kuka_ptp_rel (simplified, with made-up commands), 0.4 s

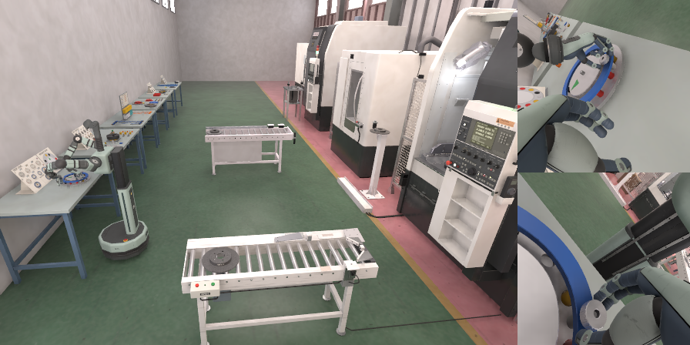R joints 125 -4 30 98 15 -63 -165, 363 -62 909, 0 0 -100, -100 -3 0, 34, tips 13 16 105, 20 62 105, 5 63 105, -8 34 55. L joints 131 52 39 112 30 -35 -111, 427 188 970, 0 0 -100, -1 100 0, 35, tips 12 -16 104, 20 -63 105, 5 -63 105, -8 -34 55. Torso joints 738. Base. Camera -1189 3054 2307, -12 -91 -41, -99 12 1

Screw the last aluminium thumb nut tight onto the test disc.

R: PTP_REL {A1 0.24, A2 -1.33, A3 -0.45, A4 -0.50, A5 -0.18, A6 -0.82, A7 -1.39}
L: PTP_REL {A1 -0.01, A2 0.06, A3 -0.05, A4 -0.10, A5 0.01, A6 -0.10, A7 -0.12}
